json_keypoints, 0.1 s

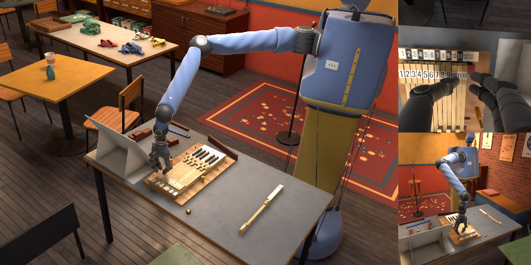R 779 -729 94, -1 -4 -100, -23 -97 4, 20, tips 0 -22 177, 15 20 178, -15 21 178. Base. Camera 1999 87 1293, -75 -37 -55, -45 89 2
{"arm": {"points": [779.7, -724.3, 213.6, 783.4, -709.1, 93.0, 774.3, -748.4, 94.5], "thumb": [0.0, -22.4, 177.0], "index": [15.2, 20.4, 178.0], "middle": [-15.2, 20.7, 178.3]}, "base": [0.0, 0.0, 0.000]}

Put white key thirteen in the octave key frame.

{"arm": {"points": [780.1, -711.2, 227.6, 784.0, -695.0, 106.9, 774.4, -736.3, 108.5], "thumb": [0.0, -23.2, 177.0], "index": [15.2, 22.0, 178.0], "middle": [-15.2, 21.5, 178.3]}}
